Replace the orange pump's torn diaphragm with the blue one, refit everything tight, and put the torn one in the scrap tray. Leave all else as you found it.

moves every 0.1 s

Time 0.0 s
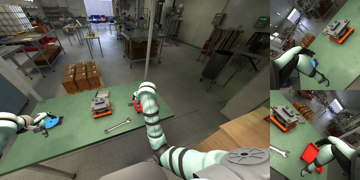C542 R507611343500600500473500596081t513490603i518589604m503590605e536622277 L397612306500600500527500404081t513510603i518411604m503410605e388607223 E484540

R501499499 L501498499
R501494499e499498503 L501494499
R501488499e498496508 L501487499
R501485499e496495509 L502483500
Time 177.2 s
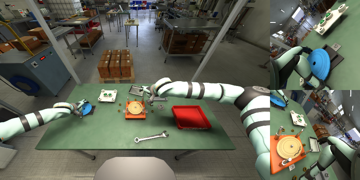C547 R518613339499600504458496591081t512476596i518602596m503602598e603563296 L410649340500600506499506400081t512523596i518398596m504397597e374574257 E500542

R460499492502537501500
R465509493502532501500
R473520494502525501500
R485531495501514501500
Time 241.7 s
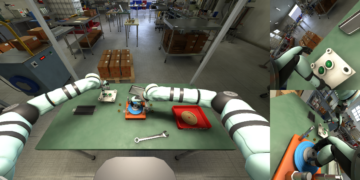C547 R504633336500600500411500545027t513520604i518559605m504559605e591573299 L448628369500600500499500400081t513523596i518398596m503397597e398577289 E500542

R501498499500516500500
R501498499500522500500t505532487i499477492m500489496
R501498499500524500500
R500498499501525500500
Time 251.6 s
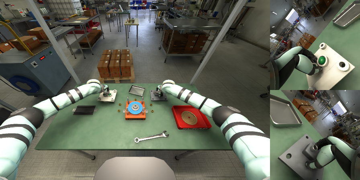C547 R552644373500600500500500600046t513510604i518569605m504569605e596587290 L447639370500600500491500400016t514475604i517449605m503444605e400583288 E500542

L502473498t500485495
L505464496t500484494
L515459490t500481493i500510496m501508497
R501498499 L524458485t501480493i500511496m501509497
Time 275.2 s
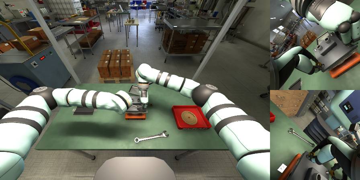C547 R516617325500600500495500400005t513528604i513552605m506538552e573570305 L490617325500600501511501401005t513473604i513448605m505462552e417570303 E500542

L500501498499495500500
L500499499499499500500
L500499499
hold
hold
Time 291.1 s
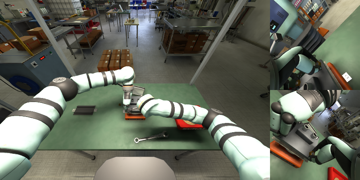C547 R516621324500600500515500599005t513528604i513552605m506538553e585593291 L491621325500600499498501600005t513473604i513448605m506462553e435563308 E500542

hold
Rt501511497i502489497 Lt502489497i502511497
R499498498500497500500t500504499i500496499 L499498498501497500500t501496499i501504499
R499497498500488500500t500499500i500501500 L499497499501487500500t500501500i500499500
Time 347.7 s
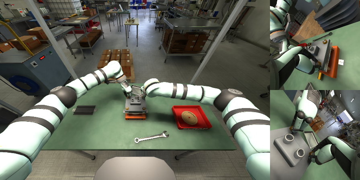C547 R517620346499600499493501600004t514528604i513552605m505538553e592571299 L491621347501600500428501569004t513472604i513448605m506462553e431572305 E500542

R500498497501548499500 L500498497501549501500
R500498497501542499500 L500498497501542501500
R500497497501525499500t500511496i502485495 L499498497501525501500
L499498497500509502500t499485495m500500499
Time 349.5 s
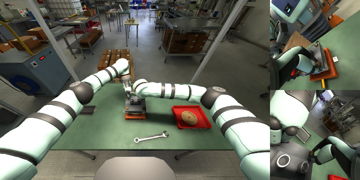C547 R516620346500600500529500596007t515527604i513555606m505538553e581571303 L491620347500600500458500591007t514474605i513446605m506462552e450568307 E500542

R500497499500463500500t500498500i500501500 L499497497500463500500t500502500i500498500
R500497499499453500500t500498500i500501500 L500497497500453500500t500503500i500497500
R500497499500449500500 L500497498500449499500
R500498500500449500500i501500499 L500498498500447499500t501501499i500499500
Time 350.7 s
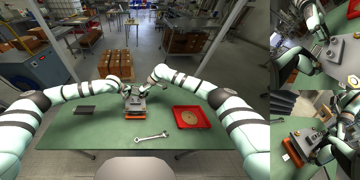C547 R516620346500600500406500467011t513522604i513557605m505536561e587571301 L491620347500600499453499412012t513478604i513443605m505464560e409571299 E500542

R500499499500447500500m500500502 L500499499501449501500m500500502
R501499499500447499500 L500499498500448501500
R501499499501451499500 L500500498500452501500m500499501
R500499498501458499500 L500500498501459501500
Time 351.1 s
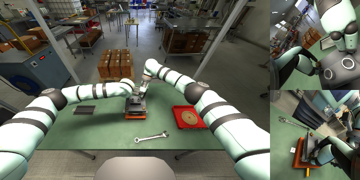C547 R517620346498600500455499411011t513522604i513556605m505536562e564568306 L491620347501600500526499403012t513478604i513443605m505464562e422573303 E500542

R500499497500475498500 L500499498501475501500
L500498498500491501500
R501498498501499499500
L501499499
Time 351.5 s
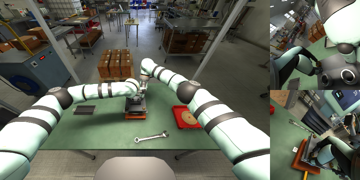C547 R517620346499600500468499405012t513522604i513556605m505536562e556567307 L491620347500600500540500408012t513478604i513443605m505463562e428573305 E500542

hold
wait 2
Rt500504500i500496500 Lt500495500i500505500
hold
Li500505500
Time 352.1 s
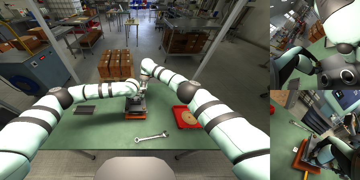C547 R517620346500600500468500405008t513524604i513554605m505536562e556567307 L491620347500600500540500408008t513475604i513446606m505463562e428573305 E500542

Rt500499500i500498500 Lt500499500i500502500
Rt500503499i500497499 Lt500494498i501507498m500500499
R500498497500502500500t500508498i501493498m500500498 L500499498500502500500t501488496i502513495m500500497
R500498497500512500500t501510497i502491497m500500497 L500498499500512500500t502486495i503515494
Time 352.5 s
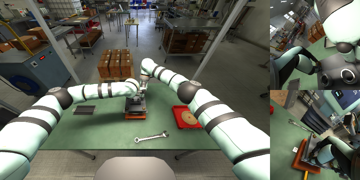C547 R517620346500600500464500407006t513525604i513551605m505536561e556567307 L491620347500600500536500407005t513473604i513448605m505463560e428573305 E500542

R500498498500525500500t501510497 L500498499500524500500m500500497
R500498498501538500500t501511497m500500497e541515494 L500498499500538500500t501485495i502514495m500500497
R500499497501547500500t502512497i501491497m500500497 L500498499500548500500
R500498497500552501500t502513497i501490497 L500498499500551499500m500500497
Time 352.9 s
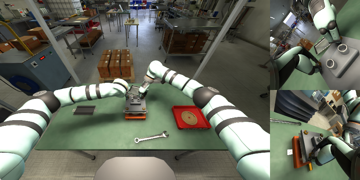C547 R516621346501600500417501444005t511525604i514550604m506536558e574573304 L491621347499600500476500403005t513473604i513449605m505463557e416573301 E500542

R500498497500553501500t503515495i501489496m500500497 L500498499500551499500
R500498497500553501500t504515495 L500498499500549499500
R500499498501553501500t505516495i501488496m500500497 L501498499500546499500m500500498
R500498499501551501500i502488496 L501498498500545499500
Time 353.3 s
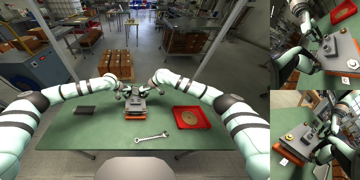C547 R516620346501600500402501522004t511527604i513551605m506536554e594575297 L491621347499600500417500444005t513473604i513449605m506463555e408570298 E500542

R500498499500548501500 L501498497500545499500
R500499499500545501500t505514496i502486495m500501499 L501498497500548500500t501486495m500499498
R501498499501544500500 L500498498500552500500
R501498499501546500500 L500498498500553500500
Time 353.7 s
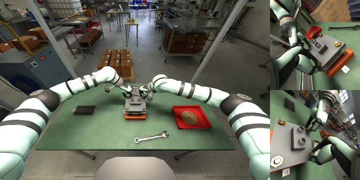C547 R516620346500600499439500579004t513528604i513552605m506537553e598573295 L491621347500600500401500516005t513473604i513448605m506462553e415572301 E500542

R501498499501549500500 L500498497500553500500
R501498498501552499500 L500498498500553500500
R501498498501552499500 L500498498500552500500
R500498497501549499500e463502514 L499498498501548500500
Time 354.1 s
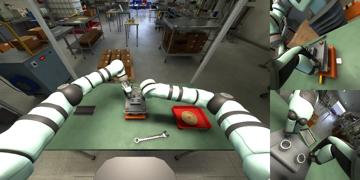C547 R517621346499600499512501599004t515528604i513552605m506537553e588576299 L491621347501600499443501582005t513473604i513448605m506462552e438570307 E500542

R500499497501542499500t501512496 L499498498501542501500
R500498498501525499500 L499498497501525501500
L499498497
hold
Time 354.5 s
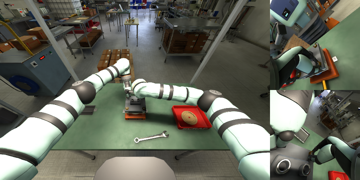C547 R516620346499600500542500591004t515528604i513552605m506537553e579575302 L491620347501600499470501596005t514473604i513448605m506462552e452567307 E500542

Rt499511496i503484494
hold
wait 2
Rt499510497i502486495 Lt500488497i502513496
R500498498500498499500t500504499i501494499 L499498497500498500500t500495499i501505499
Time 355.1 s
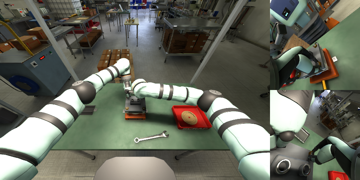C547 R516620346499600500541500591004t515528604i513552605m506537553e579575302 L491620347500600499470501595005t513473604i513448605m506462552e452567307 E500542

R500498498500488499500t500499500i500501500 L499497497500488501500t500501500i500499500
R500497498499476499500t500499500i500501500 L499497498500476501500i500499500
R500497499499463499500t500498500i500501500 L499497498501463500500t501501500i500498500e456515496
R499497499500453500500t500498500i500501500 L500497497501452500500t501502500i500498500
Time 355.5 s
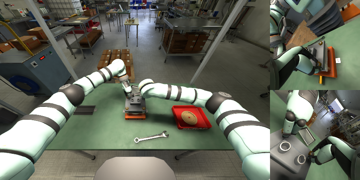C547 R516620346500600499498501600008t515526604i513556606m506537553e586576300 L491620347499600500432499573009t513475604i513446606m506462552e439570307 E500542

R499498499500449500500t499497500i500501499 L500497498500448499500
R500499499499449500500 L500498498500447499500
R501499500499451500500t500499500 L500498498500446499500i500499500m500500502
R500499500500453501500t500499500m500500502 L501499499500447499500t499501500m500501505
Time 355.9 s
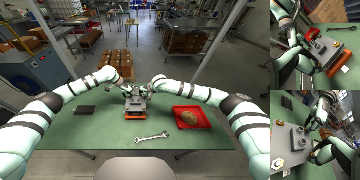C547 R516620346501600500429501571010t515524604i513556605m506537553e598573296 L491620347498600500400498500011t514476604i513444605m506462553e417575301 E500542

R500498499500454501500t499499500m500499504 L501499500500449499500i500499500
R500498498499454500500m500499505 L500498500501452499500t499502500
R500499498499451500500t499499500m500500505 L499498500501454499500m500502504
R500499498499448501500t499499500m500500505 L499498500500456499500m500501504
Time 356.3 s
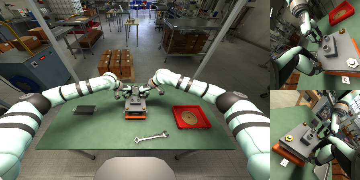C547 R516620346501600500400501506011t514523604i513557605m506536559e595572298 L491620347499600500425499434012t513478604i513443606m506464559e408573298 E500542

R500498499500447501500m500500502 L500499499500454500500m500501503
R500498499500447500500m500500502 L500499499500451500500m500500502
R500499499500447499500 L500499499501449500500
R500500499500448500500 L500499498501448501500m500499501
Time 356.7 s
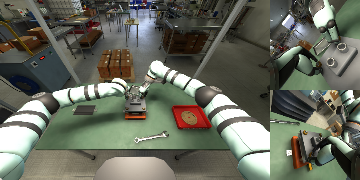C547 R516620346499600500427499432011t513522604i513556605m506536561e576571304 L491620347500600500491500400012t513478604i513443606m506465561e415575300 E500542

R501500499500452499500 L500500498500451501500
R501499498501459498500i500502501 L500500498500459501500m500499501
R500498497501475498500m499500501 L501499497501476501500
L501499498500491501500
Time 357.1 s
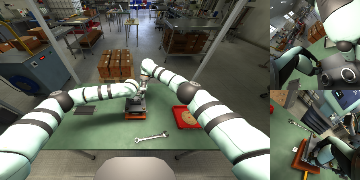C547 R516620346499600500468499405012t513522604i513557606m505536562e556567307 L491621347500600501539500408012t513478604i513443606m506464562e427576304 E500542

hold
L500499499
R501499498500500500500
R501499498 Lt500500501
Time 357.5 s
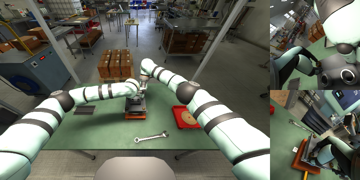C547 R516621346500600500468499405012t513522604i513557606m505536562e555567307 L491621347500600500540500408012t513478604i513443606m506463562e428576304 E500542

hold
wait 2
Rt500502500i500496499 L500499499t500496500i500503500
Rt499504501i500494500 Lt500494500i500506500
Rt499504500
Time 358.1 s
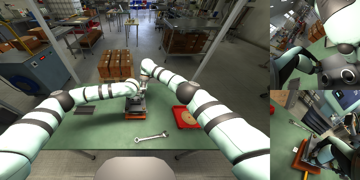C547 R517621346500600500468500405009t513523605i513554606m505536562e555567307 L491620347500600500540500408007t513475605i513446606m506463562e428576304 E500542

Rt499499500i500496500 L500499499t500495499i500504499
Rt500504499i500497499 Lt500491497i501508497m500500499
R500498498500502500500t501510497i501492497m500500498 L500499499500502500500t501487496i502512496m500500497
R500498498500512500500t501515495i502488495m501500497 L500498499500512500500t501486495i502513495
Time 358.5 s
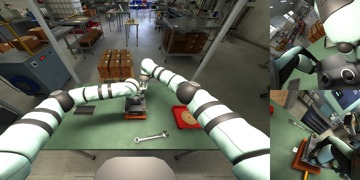C547 R516620346500600499464499407006t513525604i513550605m505536561e556567307 L491620347500600500536500407005t513473605i513448605m506463560e428576304 E500542

R500498498501524500500t501515495i502488495 L500498499500524500500t501485495i502514495m500500497
R500498497501537500500t501515495i502487495m500500497 L501498499500537500500m500500497
R500498497500548500500 L500498499500547499500
R500498498500552501500t503516495i502488496m500500497 L500498499500551499500m500500497
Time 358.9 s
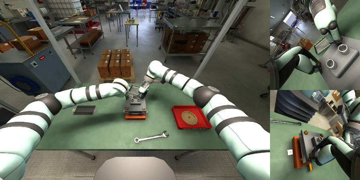C547 R516621346501600500417501444005t510525604i513549604m505537558e574572304 L491620347500600499477499403004t513473605i513448605m506463557e416576300 E500542

R500498498501553501500e550506485 L500498499501551499500
R500498497501553501500 L501498499500549499500
R500498498500552501500t505515495m500500497 L501498499500547499500t502485494m500500498
R500498499500551501500 L501498498500546499500
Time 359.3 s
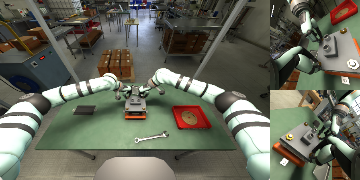C547 R516620346501600500402501521005t511526604i513550605m506537555e594572298 L491621347500600500417500444004t513472604i513448605m506463555e408573297 E500542

R500498499501549501500 L501498497500547500500
R501498499501546501500 L501498497500549500500t502485495m500499498
R502498500501545500500m500501499 L501498497500552499500
R501498499500547500500 L501498497500553499500
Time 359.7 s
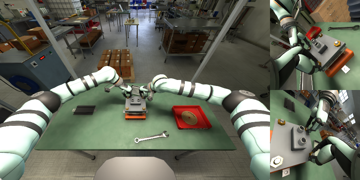C547 R516620346500600499439501579004t513527603i513551605m506537554e599569296 L491621347500600500401500517005t513472604i513448605m506462553e416574300 E500542

R501498499501549500500 L500498497500553500500
R501498498501552499500t503512496 L500498497501553500500
R501498498501552499500 L500498497501552500500
R501498498501548499500 L500498497501548501500
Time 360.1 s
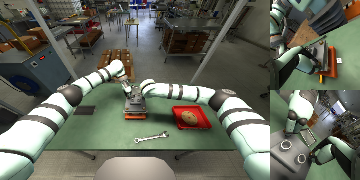C547 R516621346499600499512501599004t514528603i513552605m506538553e588572300 L491621347502600499443501582005t514472604i513448605m506462552e437571306 E500542

R501498497501542499500 L500498497501542502500
R500498497501525498500 L499498497501525502500
Rt500510497m500500499
L498498497500502501500t499486495
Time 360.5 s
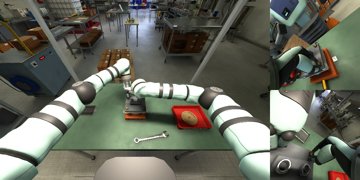C547 R516621346500600500541500591004t515528603i513552605m506538553e579572303 L491621347501600500470501595004t515472604i513448605m506462552e452567307 E500542

hold
hold
R500498498500500500500
hold
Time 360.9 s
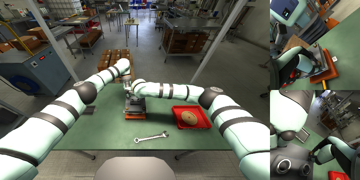C547 R516620346499600500541500591004t514528603i513552605m506538552e579572303 L491621347500600499470501596004t514472604i513448605m506462552e453567307 E500542

Ri503484494
hold
Rt499509498i502486495 Lt499488496i502513496
Rt500504499i500494498 Lt500495499i501505499
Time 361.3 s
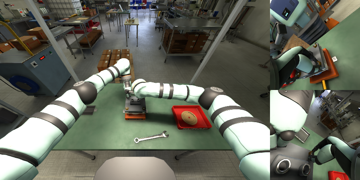C547 R516620346499600500541500591004t514528604i514553606m506538552e579572303 L491621347500600499470501596005t514472604i513448605m506462552e453567307 E500542

R500499498500499499500t500499500i499500500 L499498497501499500500t500501500i500499500
R500498498500492499500i500501500 L499498497501491500500i500499500
R500497498500481499500t500498500i500501500 L499497497500481500500t500501500i500498500
R500497499500469499500t500497500i500501500 L499497497500470500500t500502500i500498500
